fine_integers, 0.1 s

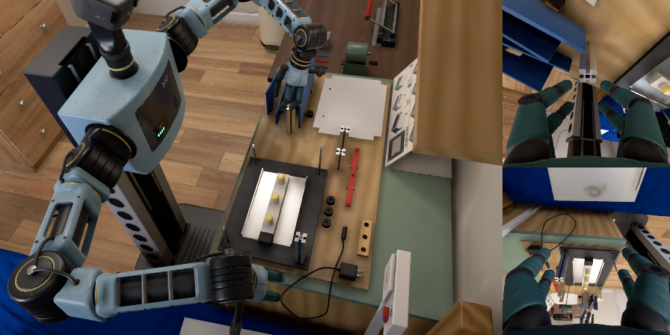R 442 -347 1006, -3 32 -95, -100 -9 0, 100, tips 18 -58 131, 19 58 131, -19 58 131, -19 -58 131. L 375 251 958, -30 -16 -94, 48 -88 0, 38, tips 18 27 131, 19 -27 131, -19 -27 131, -19 27 131. Base. Camera 588 -615 1793, -23 56 -79, 96 27 -9
44176,-34670,100637,-21419,19567,3557,9953,1845,-5783,13098,1857,5790,13086,-1857,5768,13105,-1857,-5770,13119,37483,25122,95792,29214,7392,-5196,3812,1823,2699,13117,1857,-2733,13133,-1857,-2706,13097,-1857,2740,13122,0,0,0

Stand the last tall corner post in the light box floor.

44152,-34672,100652,-21416,19563,3552,9932,1887,-5805,13063,1857,5792,13070,-1857,5791,13101,-1857,-5793,13113,37461,25121,95408,29242,7398,-5175,3771,1898,2769,13143,1857,-2707,13128,-1857,-2694,13096,-1857,2687,13132,4,8,2
